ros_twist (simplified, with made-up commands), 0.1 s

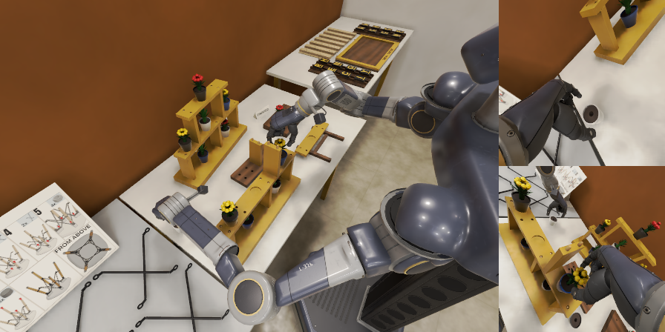R 463 -46 263, 2 3 -100, 87 50 3, 29, tips 14 16 124, 15 77 126, 6 44 67, -10 41 59, -21 41 54. L 672 300 80, 0 0 -100, -97 26 0, 50, tips 15 -2 125, 15 -91 126, 6 -44 74, -10 -40 66, -21 -39 60. Base. Camera 202 530 846, 37 -55 -74, -84 -54 -2

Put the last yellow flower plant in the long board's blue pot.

right_twist: {linear: {x: -0.002, y: -0.003, z: -0.031}, angular: {x: 0.00, y: 0.00, z: 0.00}}
right_gripper: {position: 0.014}
right_thumb: {thumb_x: 0.000, thumb_y: 0.000, thumb_z: 0.000}
right_index: {index_x: 0.000, index_y: 0.000, index_z: 0.000}
right_middle: {middle_x: 0.000, middle_y: 0.000, middle_z: 0.000}
right_ring: {ring_x: 0.000, ring_y: 0.000, ring_z: 0.000}
right_little: {little_x: 0.000, little_y: 0.000, little_z: 0.000}
left_twist: {linear: {x: 0.000, y: 0.000, z: 0.000}, angular: {x: 0.00, y: 0.00, z: 0.00}}
left_gripper: {position: 0.050}
left_thumb: {thumb_x: 0.000, thumb_y: 0.000, thumb_z: 0.000}
left_index: {index_x: 0.000, index_y: 0.000, index_z: 0.000}
left_middle: {middle_x: 0.000, middle_y: 0.000, middle_z: 0.000}
left_ring: {ring_x: 0.000, ring_y: 0.000, ring_z: 0.000}
left_little: {little_x: 0.000, little_y: 0.000, little_z: 0.000}
cmd_vel: {linear: {x: 0.000, y: 0.000}, angular: {z: 0.00}}
